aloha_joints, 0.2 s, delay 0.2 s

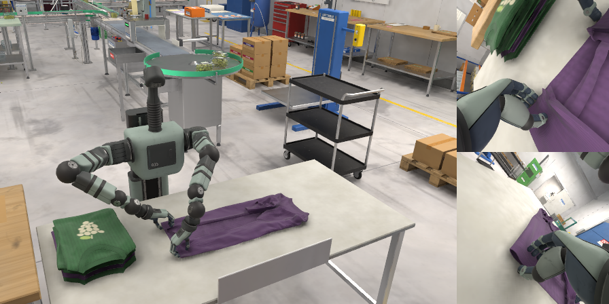R joints 110 54 42 127 8 -10 -111, 355 -80 818, 3 26 -96, 5 96 27, 31, tips 13 17 104, 18 60 105, 3 61 105, -11 62 102. L joints 101 -10 49 50 30 -44 -99, 549 -81 816, 2 19 -98, 7 98 19, 31, tips 13 -18 104, 18 -61 105, 3 -62 105, -10 -61 102. Torso joints 656. Base. Camera 1827 -592 1925, -79 44 -43, 48 88 2
[1.769, -0.171, 0.860, 0.870, 0.516, -0.767, -1.724, 0.38, 0.013, -0.018, 0.104, 0.018, -0.061, 0.105, 0.003, -0.062, 0.105, -0.010, -0.061, 0.102, 1.920, 0.937, 0.726, 2.225, 0.142, -0.177, -1.934, 0.38, 0.013, 0.017, 0.104, 0.018, 0.060, 0.105, 0.003, 0.061, 0.105, -0.011, 0.062, 0.102, 0.656, 0.000, 0.000, 0.000]

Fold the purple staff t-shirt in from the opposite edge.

[1.785, -0.238, 0.793, 0.817, 0.558, -0.810, -1.712, 0.22, 0.013, -0.024, 0.104, 0.018, -0.054, 0.105, 0.003, -0.054, 0.105, -0.010, -0.053, 0.102, 1.858, 0.973, 0.723, 2.202, 0.055, -0.227, -1.990, 0.22, 0.012, 0.024, 0.104, 0.018, 0.052, 0.105, 0.003, 0.053, 0.105, -0.011, 0.052, 0.102, 0.656, 0.000, 0.000, 0.000]
